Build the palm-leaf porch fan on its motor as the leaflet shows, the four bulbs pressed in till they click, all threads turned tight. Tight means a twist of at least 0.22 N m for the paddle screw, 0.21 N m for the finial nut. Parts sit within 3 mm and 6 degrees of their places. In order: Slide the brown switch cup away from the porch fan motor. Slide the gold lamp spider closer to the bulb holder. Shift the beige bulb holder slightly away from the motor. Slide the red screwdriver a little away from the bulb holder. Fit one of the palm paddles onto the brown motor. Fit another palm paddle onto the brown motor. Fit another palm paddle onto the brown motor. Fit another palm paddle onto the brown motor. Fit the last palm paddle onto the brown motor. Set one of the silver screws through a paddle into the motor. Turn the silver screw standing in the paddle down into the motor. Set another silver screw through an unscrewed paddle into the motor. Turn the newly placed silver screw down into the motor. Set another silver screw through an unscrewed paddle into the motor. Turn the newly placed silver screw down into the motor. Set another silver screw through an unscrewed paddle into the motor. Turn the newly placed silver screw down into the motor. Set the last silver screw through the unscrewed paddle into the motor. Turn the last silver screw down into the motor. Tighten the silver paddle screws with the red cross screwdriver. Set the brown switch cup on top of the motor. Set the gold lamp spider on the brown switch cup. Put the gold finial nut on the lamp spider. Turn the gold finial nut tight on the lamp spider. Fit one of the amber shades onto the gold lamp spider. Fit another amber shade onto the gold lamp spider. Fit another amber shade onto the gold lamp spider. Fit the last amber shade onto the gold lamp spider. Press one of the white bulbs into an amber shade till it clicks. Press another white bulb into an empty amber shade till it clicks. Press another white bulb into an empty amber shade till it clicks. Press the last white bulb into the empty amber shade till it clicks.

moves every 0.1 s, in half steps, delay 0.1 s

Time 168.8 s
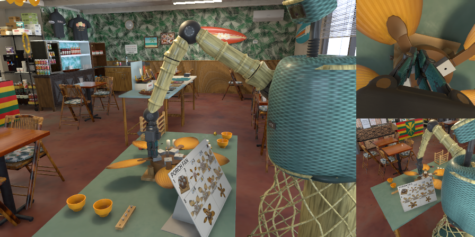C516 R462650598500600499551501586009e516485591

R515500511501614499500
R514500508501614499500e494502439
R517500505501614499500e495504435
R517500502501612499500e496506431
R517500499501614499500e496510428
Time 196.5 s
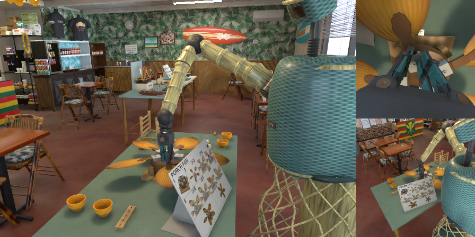C516 R483650582501600500404501529021e528502646

R514500500499392501500e509520528
R514500502500392500500e511518527
R513500504500396500500e511518527
R512500508500396500500e512516525
R509500508500396500500e511512524
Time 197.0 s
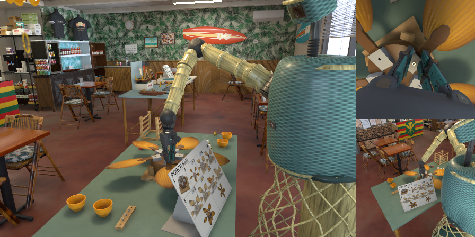C516 R486650582500600501425501434021e531507654

R507500510500398500500e512516525
R505500510500408500500
R503500508500426500500
R500500506500450500500
R500500503500478500500
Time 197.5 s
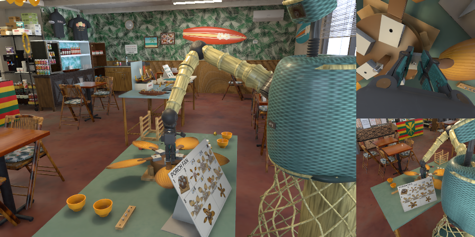C516 R487650585500600501498501400021e533509658

R500500500500494500478
hold
R501500501
R501500499
R500500497500510500500e500504503
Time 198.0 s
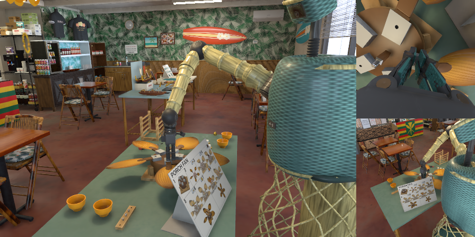C516 R487650585500600500504500400009e533509658

R500500494500532500500e497500497
R500500492500558500500
R498500490500580500500e491492483
R495500487500594500500e491492483
R494500489500600500500e488490481
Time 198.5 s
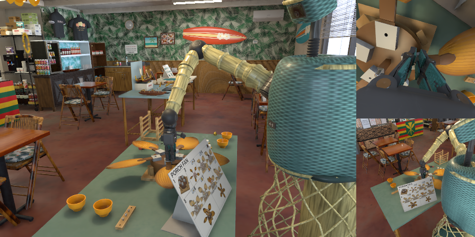C516 R487650583500600501456500410009e531507655

R493500490500604500500e488488478
R490500493500604500500e489486476
R488500495500604500500e489486476
R489500498500606500500e491484475
R489500500500608500500e492482473
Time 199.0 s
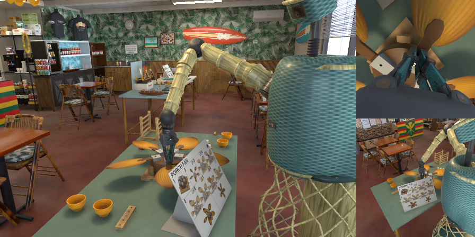C516 R484650581500600500401500486009e528504649

R489500503501608499500e491480472
R489500506501610499500e492478473
R490500507500610500500e493474469
R493500510500608500500e493470463
R495500512501608499500e493468461
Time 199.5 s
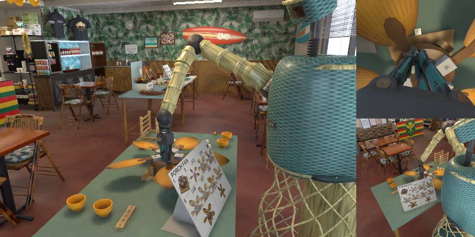C516 R480650583500600499437501578009e526497641

R499500513501610499500e494468456
R500500514501608499500e496466452
R503500514501608499500e492464446
R508500512501608499500e492464441
R509500511501608499500e492464432
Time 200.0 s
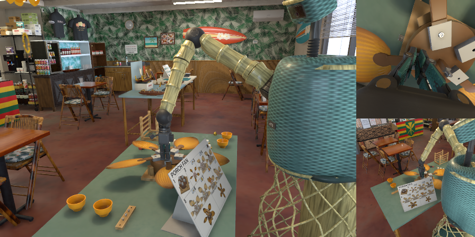C516 R480650586499600499534501594009e525488627

R512500511501610499500e492466427
R514500508501610499500e492470427
R514500505501608499500e492474427
R514500502500608500500e493476425
R516500501500608500500e493480425
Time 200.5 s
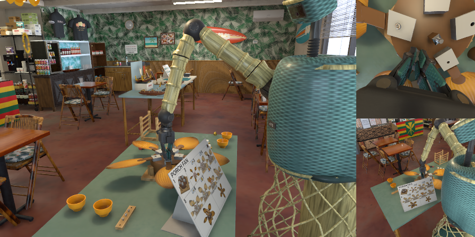C516 R483650589500600500598500519009e523480607

R515500498500608500500e495484429
R513500495500608500500e496488436
R512500492500610500500e496490439
R510500490500608500500e497494442
R507500490500604500500
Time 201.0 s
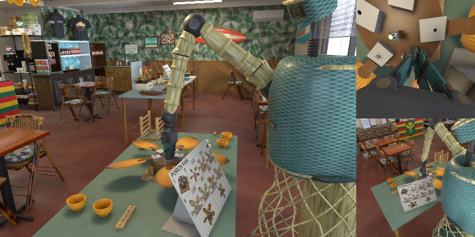C516 R486650587499600500566501425009e521477590

R504500493500586500500
R501498496500560500500e497498453
R501498499500532500500
R500498503500512500500
hold
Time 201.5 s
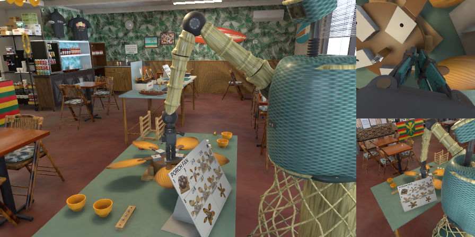C516 R487650585500600500514500401009e521477581

hold
R499498504503498500513
hold
hold
hold
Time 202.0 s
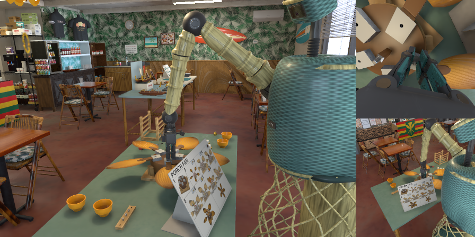C516 R487649586500600501513501401022e521477580

R501502499500486500500
R500502500500464500500e500502503
R497500506500436500500
R496500510500408500500
R492502512500392500500
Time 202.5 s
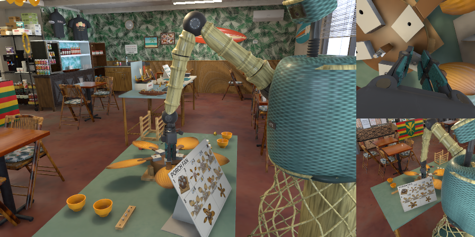C516 R487650587499600500547501412022e521477585

R489502509500390500500
R489500506500388500500
R489500503500388500500
R486500500500390500500
R484500499500390500500
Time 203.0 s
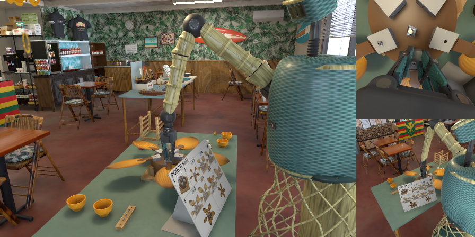C516 R484650589499600500600501498022e522479599

R487502496500388500500e502516568
R488502492500388500500e504520572
R488502489500388500500e504524572
R490502488499390501500e507528572
R494502486499390501500e507530572
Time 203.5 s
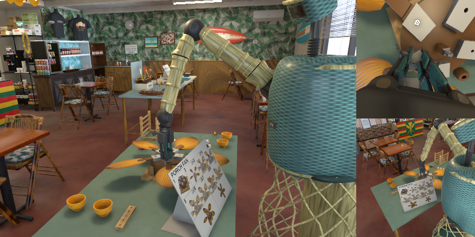C516 R480650587500600500551500586022e523484617

R500502486500388500500e507534572
R501502484500390500500e507536566
R504502484497390500500
R508500486499388499500
R509500487500388500500e507532551
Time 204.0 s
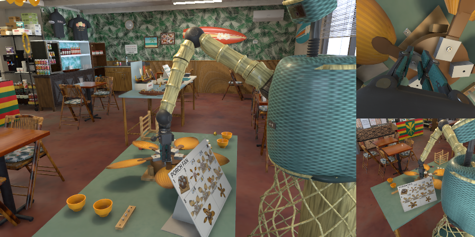C516 R480650583501600500450500587022e525493634

R510502490499388501500e509532549
R512500492497388500500e510528542
R515500495499390499500e510526539
R515500498500392500500e511524538
R513500501499394501500e511522532
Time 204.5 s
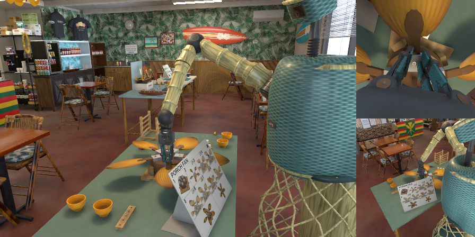C516 R484650581501600500400501500022e528501646

R513500504499394501500e512520531
R512500505500394500500e511518529
R510500507500396500500e512518528
R509500508500402500500e512516525
R506500508500418500500e511512521
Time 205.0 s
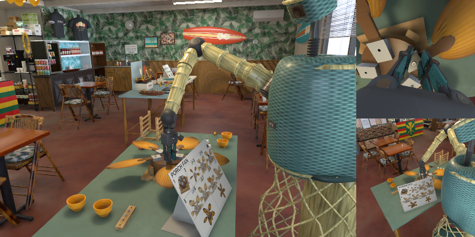C516 R486650583500600500446500416022e531505653

R504500507500442500500e508508515
R502500504500470500500
R500500500500490500478
hold
hold
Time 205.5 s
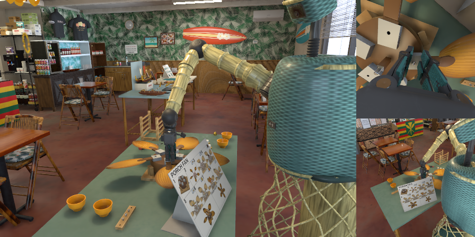C516 R487650584500600500480500402010e532507655

hold
R501500499500506500500
R500500497500526500500
R498500493500550500500
R495500490501576499500e489492482
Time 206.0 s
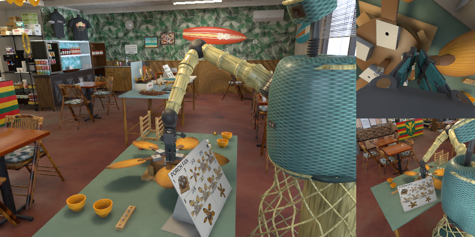C516 R487650584500600500467500406009e531505653

R494500489501594499500e488488478
R491500492500602500500e489486476
R490500493500604500500e489484473
R488500495500606500500e489482471
R489500498500608500500e489480468
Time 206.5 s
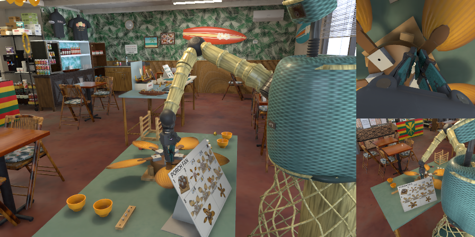C516 R485650581501600500405501468009e528502647

R489500500500608500500e490480469
R489500503501608499500e490478466
R489500506501610499500e492474462
R492500509503610500500e492472459
R493500510503608500500
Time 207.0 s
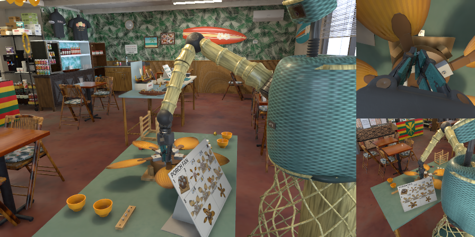C516 R481650582500600499424501565009e526496638

R496500513501608499500
R499500513501610499500e492466444
R500500514501610499500e492466441
R505500513501608499500e491466434
R508500512501608499500e490468428
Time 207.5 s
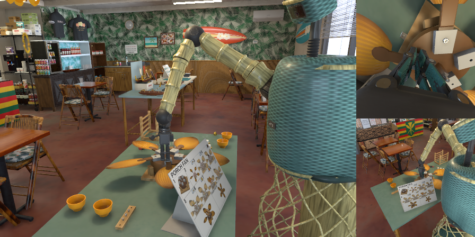C516 R480650586500600498517502599009e524486623

R509500511503608497500e492472430
R512500511503608497500e493476431
R513500507501608499500
R514500505501608499500
R514500502501608499500
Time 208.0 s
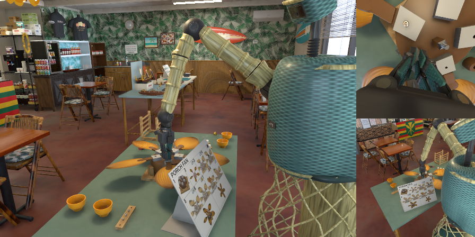C516 R482650588499600499593501536009e522480603

R516500501500608500500
R515500498500608500500e497490448
R513500495500606500500e497494453
R511500494500608500500e498494452
R510500493500608500500
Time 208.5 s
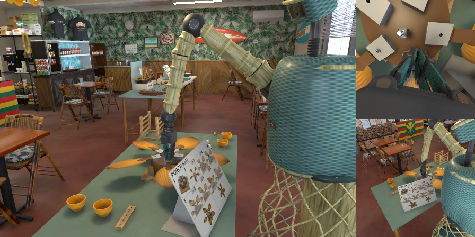C516 R486650588499600500579500439009e521477588

R508498491500608500500
R505498491501608501500
R504498493501588501500
R501498496500564500500e498502452
R500498500500536500500
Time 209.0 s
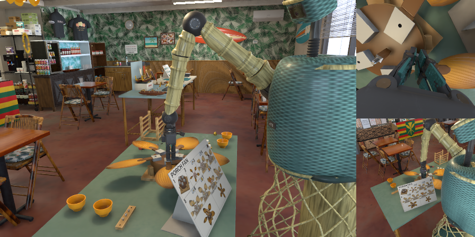C516 R487650585500600500500500400009e521477575

hold
R500500506503502500500
hold
hold
R500500503
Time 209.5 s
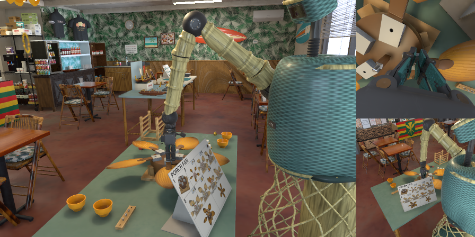C516 R487650584500600500490500401009e521477573

R501500501501500501512
hold
R500500497501498499500
hold
hold
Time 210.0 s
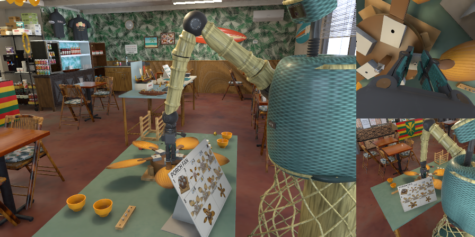C516 R488650584500600501489501401021e521477571

hold
hold
R500478497500496500500e515484484
R495458490500492500500e527470462
R482454467500474500500e528474441
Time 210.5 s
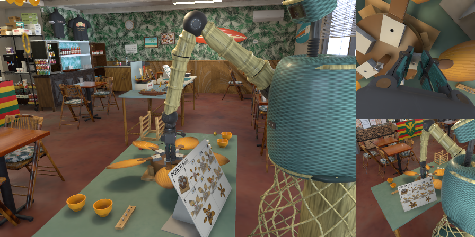C516 R487647584500600500491500400021e524474567

R467464442500454500504e519486438
R452486420500444500500e506504440
R443504409500446500500e495520446
R440518403500450500500e487534450
R441522402500452500500
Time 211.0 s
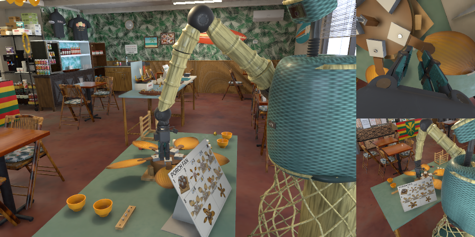C516 R476642565500600501534501406025e525477551

R440526400500448500500
R440528400500446500500
R440528400497446500500
R440528403497446500500
R442530404499452501500
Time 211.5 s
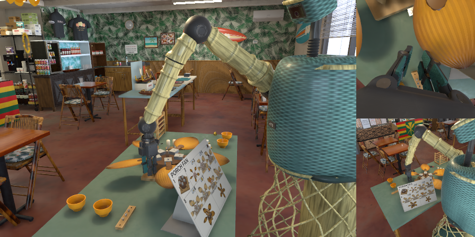C516 R459649537500600501575500434025e520490539

R443534403499454501500e475558474
R444540404499450501500
R446550414499448501500
R460560435499452501500
R473562453499460501500
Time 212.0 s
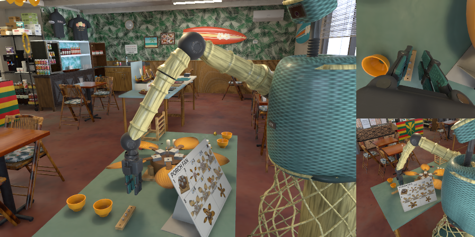C516 R444660513500600501597500475025e512509532

R486550476499478501500
R496536493
R500518503
R500504503499500501500
hold
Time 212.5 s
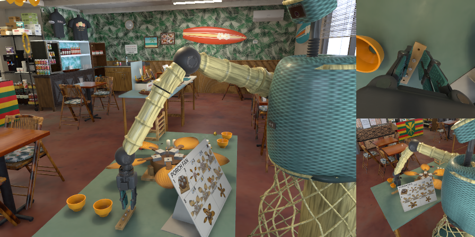C516 R441670508500600500599500489025e509517531

hold
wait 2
R501500501
R500500503
hold
hold
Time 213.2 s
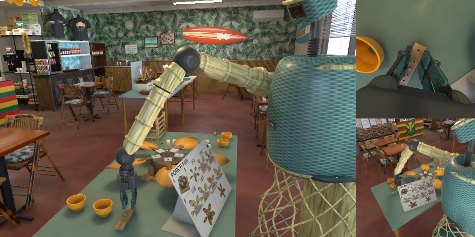C516 R441670508500600500599500490025e509517531

hold
R501506499
R501514499
R500518500
R500516500
R500510500
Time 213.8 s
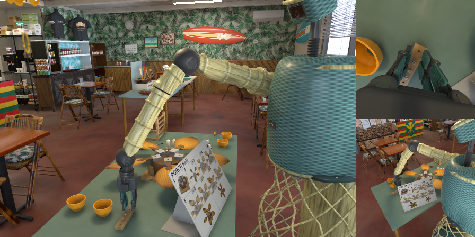C516 R441673508500600500599500490025e509519531

R500502500
hold
R500498500500500500474
hold
hold
hold
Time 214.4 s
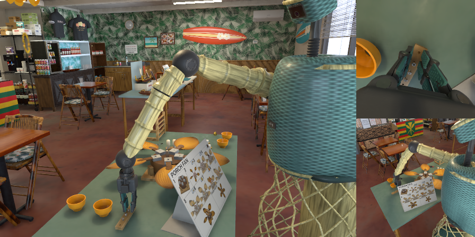C516 R441674508500600500599500490010e508520531

hold
hold
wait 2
R500482500
R501464501500496500500
R507444507500478500500
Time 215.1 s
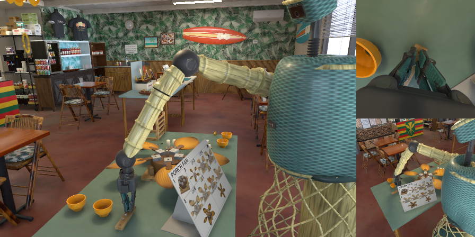C516 R441672508499600500599501490009e509516531

R513438515501456499500e504444545
R515438525501432499500e501442564
R519448532499414499500e498448572
R525456537499408499500e497454579
R530462541501406499500e497460585
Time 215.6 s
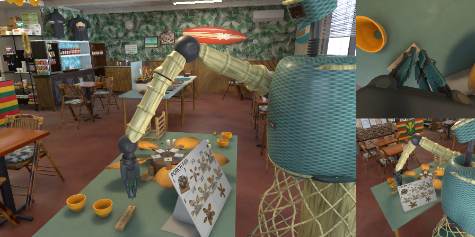C516 R445657515499600500589501546009e510501548

R534464548501406499500e500462591
R537466554499406499500
R543468562499406499500
R548472569500406500500
R554476575501408499500
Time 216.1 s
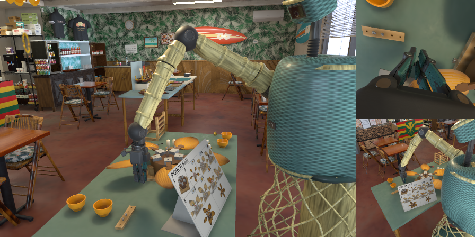C516 R456647530499600499520501598009e512491574

R557476580501406499500e517476617
R554480577501406499500e520484620
R548484572500408500500
R546486568501408499500
R548484566501406499500
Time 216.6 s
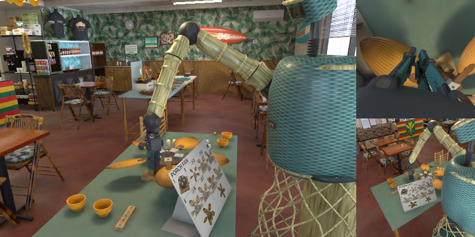C516 R470642550499600500436500577009e518486604

R548484566501406499500e531506614
R546484568500406500500
R546486568499406499500
R549486568501406499500e546514609
R552484570501406499500
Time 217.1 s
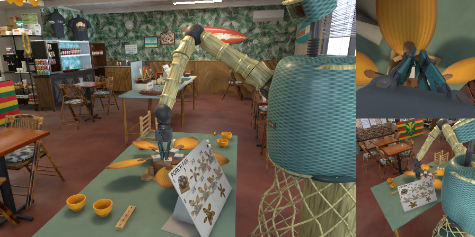C516 R483638569500600499400500498009e528489635

R555484576500408500500
R554488577500408500500e569516602
R552494573500406500500e567522595
R546502565501404499500e559526583
R537510557503408500500e549530568
